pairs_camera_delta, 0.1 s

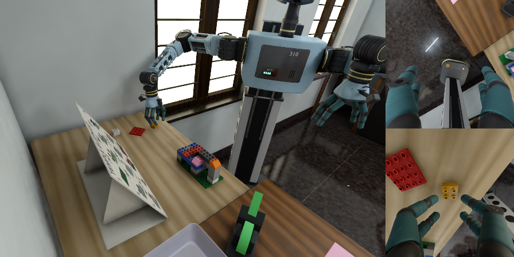R -187 -42 1129, 10 89 44, 51 -42 75, 39, tips 18 -28 131, 19 28 131, -19 27 130, -19 -28 130. L 465 -25 699, -8 84 53, -100 -6 -5, 112, tips 19 66 131, 19 -66 131, -19 -66 131, -19 66 131. Base. Camera 624, 8 -84 -53

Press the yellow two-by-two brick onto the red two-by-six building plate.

R: position x=-1 y=+14 z=+9 rotation rx=+0.0 ry=+0.0 rz=+0.1 grip=-8 thumb thumb_x=+0 thumb_y=+2 thumb_z=+0 index index_x=+0 index_y=-3 index_z=+0 middle middle_x=+0 middle_y=-3 middle_z=+0 ring ring_x=+0 ring_y=+3 ring_z=+0 | L: position x=+0 y=+0 z=+0 rotation rx=+0.1 ry=+0.0 rz=+0.0 | base forward=+0 left=+0 turn_left=+0.0
